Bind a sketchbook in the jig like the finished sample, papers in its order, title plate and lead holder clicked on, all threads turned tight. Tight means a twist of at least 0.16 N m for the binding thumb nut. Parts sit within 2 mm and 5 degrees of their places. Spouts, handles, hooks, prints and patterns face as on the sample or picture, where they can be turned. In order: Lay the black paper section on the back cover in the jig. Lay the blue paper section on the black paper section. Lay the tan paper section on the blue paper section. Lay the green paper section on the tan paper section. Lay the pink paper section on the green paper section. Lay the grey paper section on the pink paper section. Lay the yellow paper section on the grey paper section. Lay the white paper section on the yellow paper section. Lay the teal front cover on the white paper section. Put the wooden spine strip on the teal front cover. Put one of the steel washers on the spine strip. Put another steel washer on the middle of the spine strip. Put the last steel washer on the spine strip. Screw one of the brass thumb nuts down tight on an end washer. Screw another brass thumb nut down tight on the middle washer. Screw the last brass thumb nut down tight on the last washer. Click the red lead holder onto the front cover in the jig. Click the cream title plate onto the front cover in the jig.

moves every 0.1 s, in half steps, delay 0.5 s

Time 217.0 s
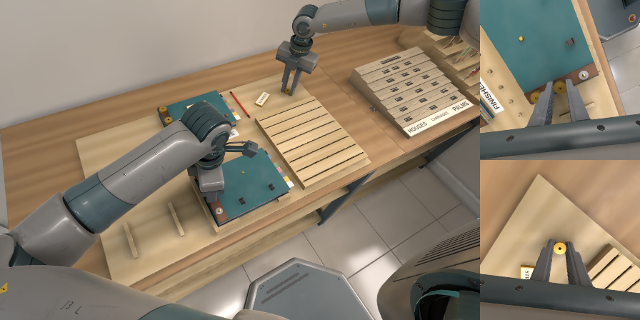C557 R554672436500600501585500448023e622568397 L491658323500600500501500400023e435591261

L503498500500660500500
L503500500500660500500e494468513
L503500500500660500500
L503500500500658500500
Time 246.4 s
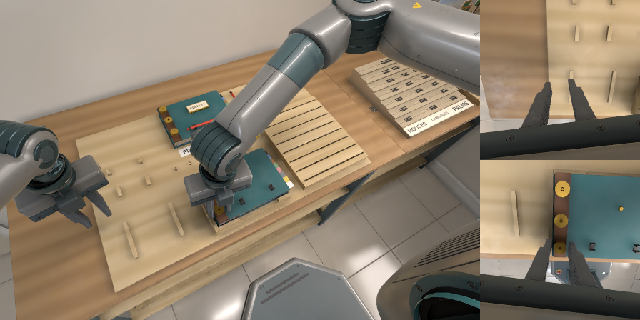C557 R497658313500600500583500555031e558560364 L431647302500600500579500561033e425557220

R503498500502352501500
R504498498501358498500
R503498500500394500500
R501496498500444500483
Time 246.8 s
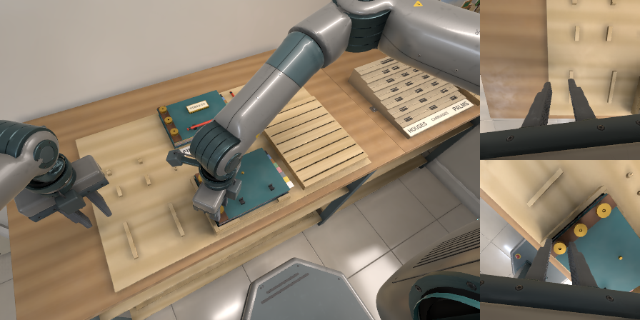C557 R497658313500600500520500598031e557558364 L431647302500600500579500561033e425558220

R503496500500518500500
R503496500500582500500
R503496500500626500500
R503496500500648500500
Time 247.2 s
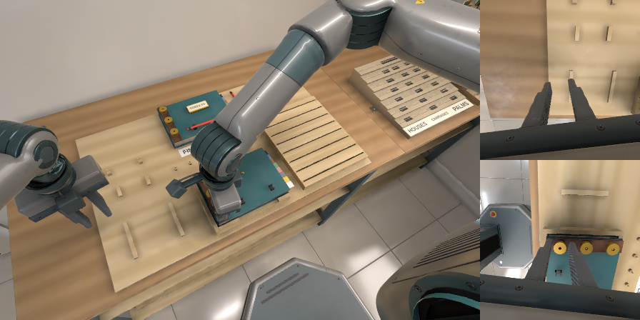C557 R497658313500600500448500586031e557557363 L431647302500600500579500561033e425557220

R503496500500656500490
R503498500500658500500
R503498500500658500500
R501498498500658500500
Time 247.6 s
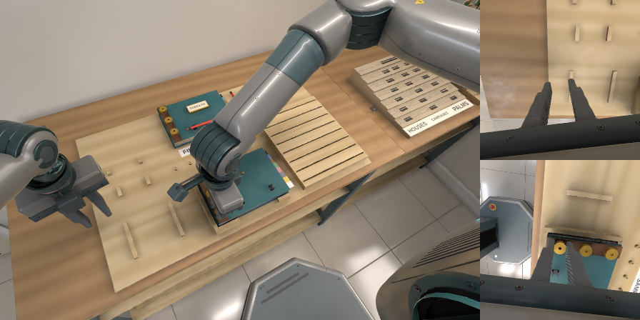C557 R497658313500600500470500595022e557557364 L431647302500600500579500561033e425557220

R501498498502658501500
R501498498502660501500e500502500
R501498498502660501500 Le499502507
R501498498500660500500
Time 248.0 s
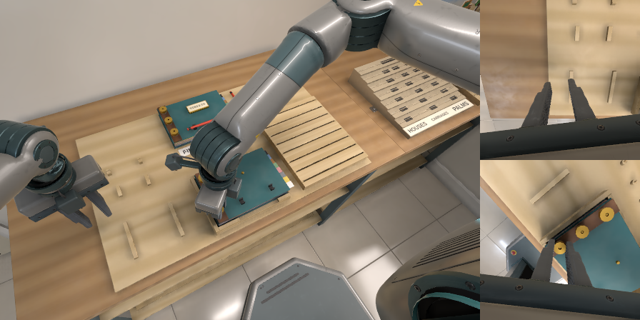C557 R497658313500600500549500587021e557559364 L431647302500600500579500561033e425557220

R501498498500658500500
R501498498500658500500
R501498498500658500500
R501498498502660501500
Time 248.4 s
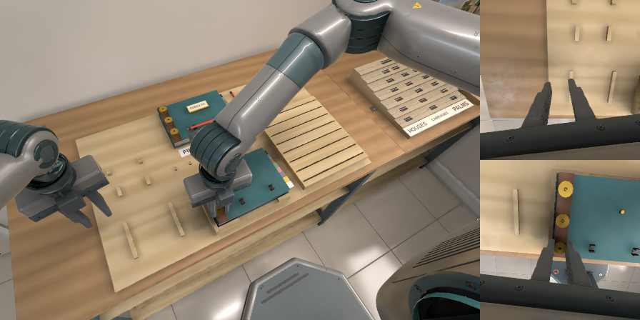C557 R497658313500600500597500522021e557559364 L431647302500600500579500561033e425557220

R501498498502660501500
R501498498502660501500
R501498498500660503500
R501498498500658503500
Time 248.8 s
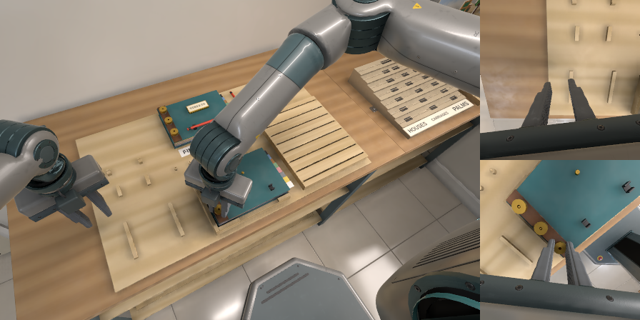C557 R497658313500600500582500443021e558560364 L431647302500600500579500561033e425557220

R501498498500658503500
R501498498500658503500
R501498498502660501500
R501498498502660501500
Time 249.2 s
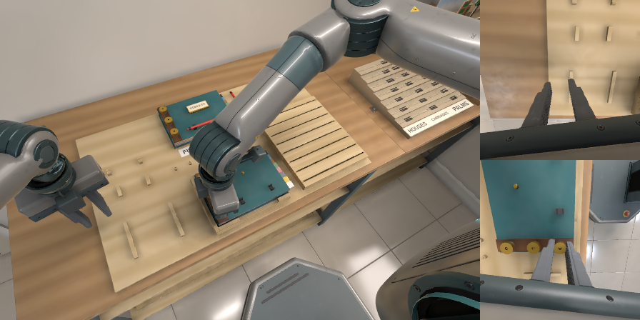C557 R497658313501600500512500401021e558562365 L431647302500600500579500561033e425557220

R501498498502660501500
R501498498502658501500
R501498498500658500500e504516501
R501498498499652502500
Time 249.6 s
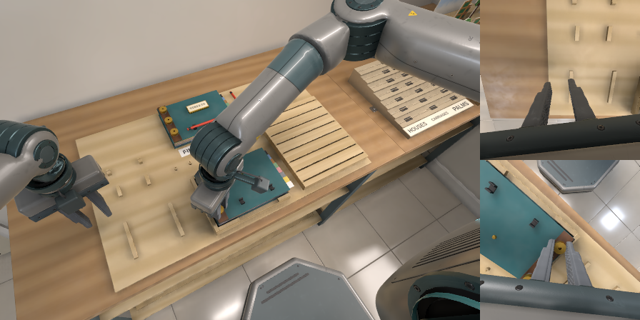C557 R497658313500600500435500424021e559565365 L431647302500600500579500561033e425557220

R501498498499614502500
hold
hold
hold
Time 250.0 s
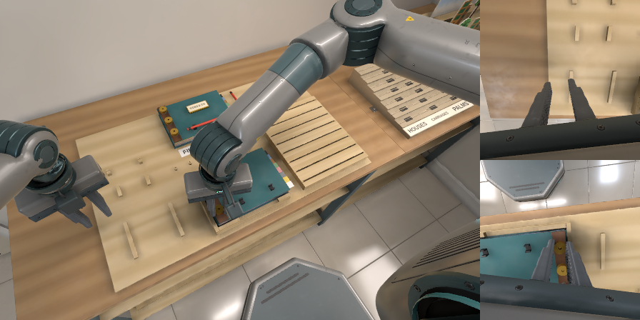C557 R497658313500600500400500497021e560568365 L431647302500600500579500561033e425557220

hold
hold
R503498500500458500510
R503498500500414500500
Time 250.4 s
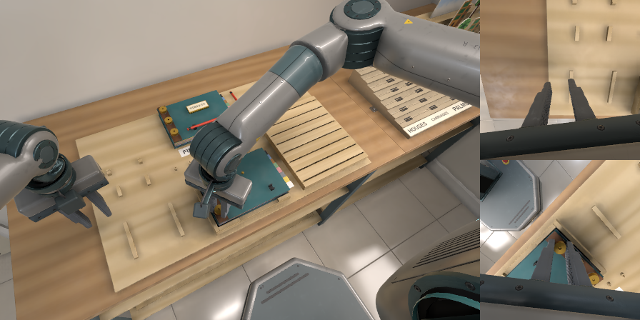C557 R497658313500600500410500544021e560569366 L431647302500600500579500561033e425557220

R503498500500376500500
R503498500500360500500
R503498500500354500500
R503498500500352500500
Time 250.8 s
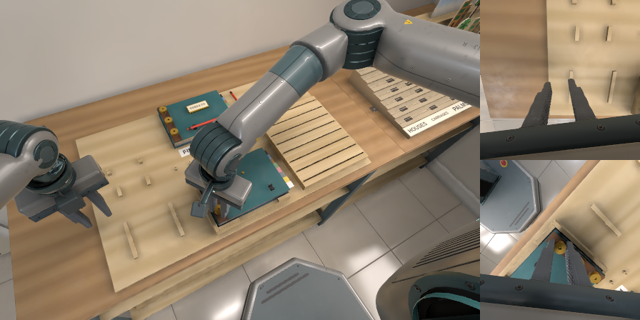C557 R497658313500600500409500542031e560569365 L431647302500600500579500561033e425557220

R503498500500352500500
R503498500500352500500
R503498500500352500500
R503498500500352500500e494486495
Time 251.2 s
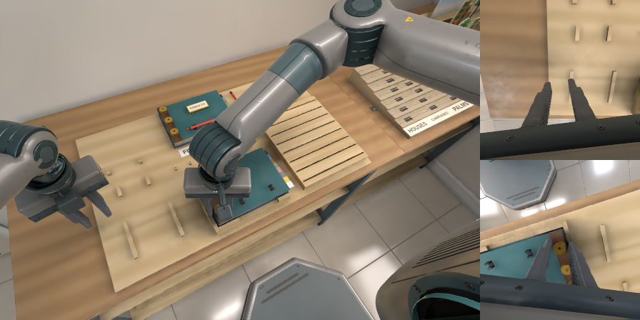C557 R497658313500600500403501476031e559567365 L431647302500600500579500561033e425557220

R503498500500352500500
R503498500500352500500
R503498500500352500500
R504498498500352500500
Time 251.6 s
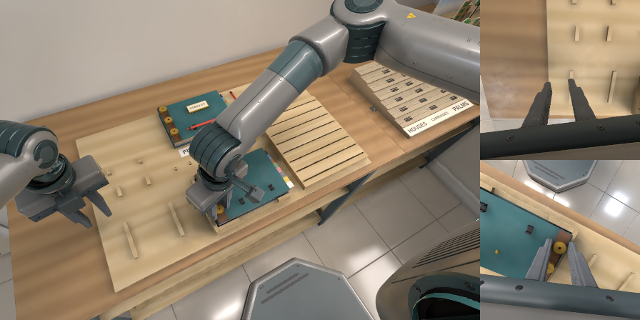C557 R497658313500600501447501415031e559565365 L431647302500600500579500561033e425557220

R504498498500352500500
R504498498498352499500
R503498500498352499500
R503498500500352500500
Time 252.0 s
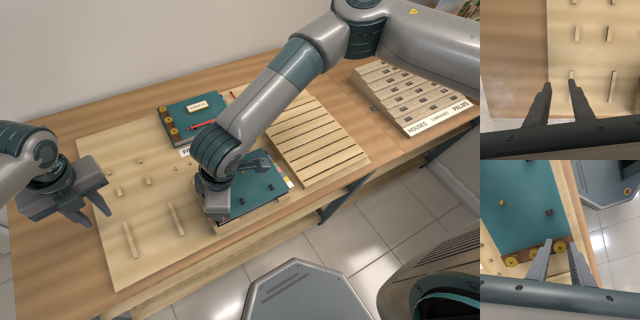C557 R497658313500600501522501403031e558562365 L431647302500600500579500561033e425556220

R501498498500352500500
R501498498500352500500
R501498498500352500500
R503498500500352500500
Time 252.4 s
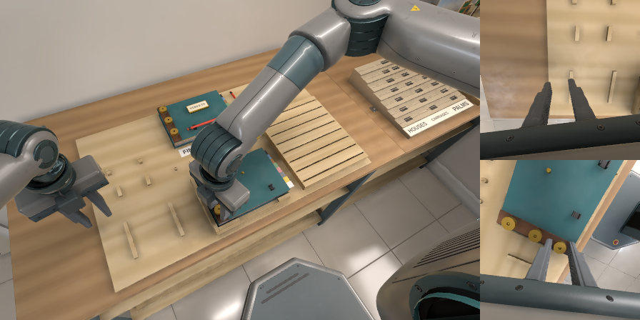C557 R497658313500600500584500446031e558561365 L431647302500600500579500561033e425556220

R503498500500350500500e494488495
R503498500500350500500
R503498500500352500500
R503498500500352500500
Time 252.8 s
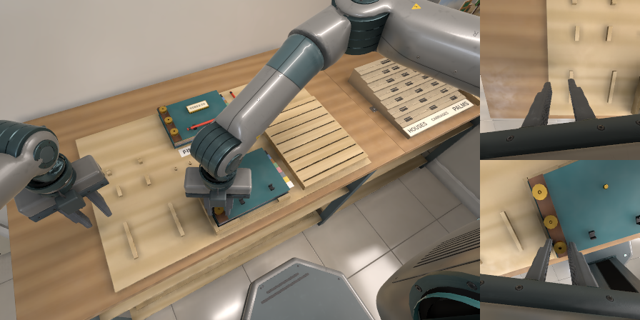C557 R497658312500600500598500521031e558560364 L431647302500600500579500561033e425556220

R503498500502352501500
R503498500502352501500
R504498498502352501500
R504498498501358498500
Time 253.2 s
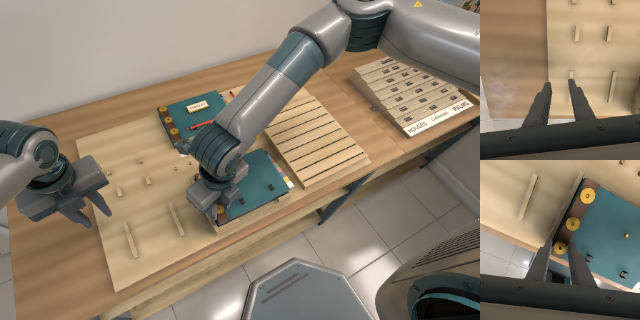C557 R497658313500600500554500584031e557558364 L431647302500600500579500561033e425557220

R504498498501394498500
R503498500500444500483
R503498500500518500500
R503498500500582500500e500500497
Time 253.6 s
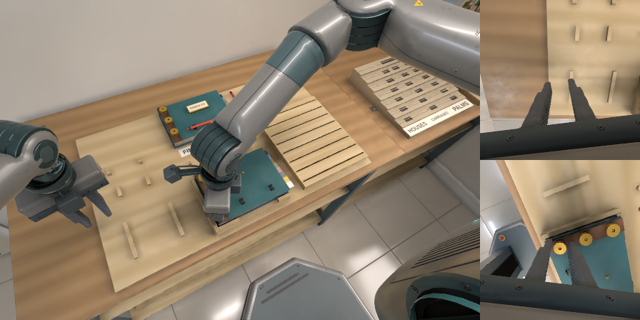C557 R497658313500600500480500598031e557558364 L431647302500600500579500561033e425557220

R503498500500626500500 Le499498507
R503498500500648500500
R503498500500656500500
R503498500500658500500e502502501
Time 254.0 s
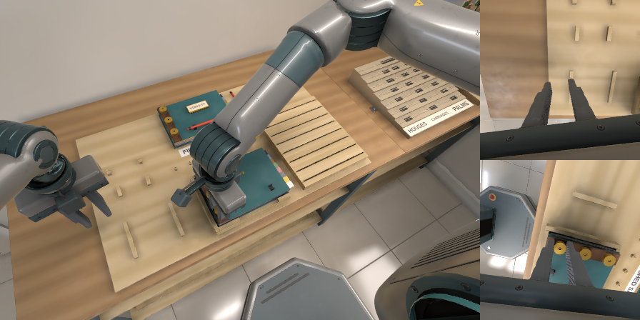C557 R497658312500600500443500582023e557558364 L431647302500600500579500561033e425557220

R503498500502658501500
R503498500502658501500
R503498500502658501500
R501498498502660501500
